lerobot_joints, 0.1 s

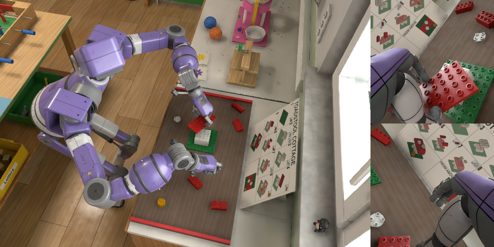R joints 108 54 -63 99 75 -69 12, 600 -203 129, 0 0 -100, 87 49 0, 76, tips 15 1 124, 24 93 125, 7 92 125, -10 40 66. L joints 112 46 -79 117 59 -65 41, 535 64 87, 3 -2 -100, -84 55 -4, 30, tips 16 -17 108, 16 -78 108, 6 -45 62, -10 -43 56. Torso joints 292. Base. Camera 664 -801 1290, -13 56 -81, 97 24 0
{"right_j1.pos": 108.3, "right_j2.pos": 54.2, "right_j3.pos": -62.5, "right_j4.pos": 98.9, "right_j5.pos": 74.9, "right_j6.pos": -68.6, "right_j7.pos": 12.2, "right_grip.pos": 79, "right_thumb_x.pos": 15.1, "right_thumb_y.pos": 1.3, "right_thumb_z.pos": 124.2, "right_index_x.pos": 23.8, "right_index_y.pos": 92.6, "right_index_z.pos": 125.4, "right_middle_x.pos": 6.7, "right_middle_y.pos": 91.8, "right_middle_z.pos": 124.9, "right_ring_x.pos": -10.2, "right_ring_y.pos": 40.3, "right_ring_z.pos": 66.0, "left_j1.pos": 112.5, "left_j2.pos": 45.9, "left_j3.pos": -78.8, "left_j4.pos": 116.5, "left_j5.pos": 59.1, "left_j6.pos": -64.5, "left_j7.pos": 40.6, "left_grip.pos": 31, "left_thumb_x.pos": 16.2, "left_thumb_y.pos": -16.8, "left_thumb_z.pos": 107.5, "left_index_x.pos": 16.2, "left_index_y.pos": -78.4, "left_index_z.pos": 108.3, "left_middle_x.pos": 6.4, "left_middle_y.pos": -45.3, "left_middle_z.pos": 62.4, "left_ring_x.pos": -10.0, "left_ring_y.pos": -42.8, "left_ring_z.pos": 55.7, "t1.pos": 291.6, "forward.pos": 0.0, "left.pos": 0.0, "turn_left.pos": 0.0}

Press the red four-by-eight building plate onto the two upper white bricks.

{"right_j1.pos": 108.1, "right_j2.pos": 54.3, "right_j3.pos": -62.6, "right_j4.pos": 98.9, "right_j5.pos": 74.9, "right_j6.pos": -68.4, "right_j7.pos": 12.1, "right_grip.pos": 79, "right_thumb_x.pos": 15.1, "right_thumb_y.pos": 1.4, "right_thumb_z.pos": 125.0, "right_index_x.pos": 23.7, "right_index_y.pos": 92.8, "right_index_z.pos": 125.4, "right_middle_x.pos": 6.8, "right_middle_y.pos": 92.0, "right_middle_z.pos": 124.9, "right_ring_x.pos": -10.2, "right_ring_y.pos": 40.4, "right_ring_z.pos": 65.5, "left_j1.pos": 113.2, "left_j2.pos": 41.9, "left_j3.pos": -80.1, "left_j4.pos": 116.9, "left_j5.pos": 52.6, "left_j6.pos": -70.8, "left_j7.pos": 53.7, "left_grip.pos": 16, "left_thumb_x.pos": 16.8, "left_thumb_y.pos": -24.7, "left_thumb_z.pos": 105.2, "left_index_x.pos": 17.7, "left_index_y.pos": -68.4, "left_index_z.pos": 105.4, "left_middle_x.pos": 6.5, "left_middle_y.pos": -44.9, "left_middle_z.pos": 62.8, "left_ring_x.pos": -9.9, "left_ring_y.pos": -42.4, "left_ring_z.pos": 56.0, "t1.pos": 292.7, "forward.pos": 0.0, "left.pos": 0.1, "turn_left.pos": 0.0}
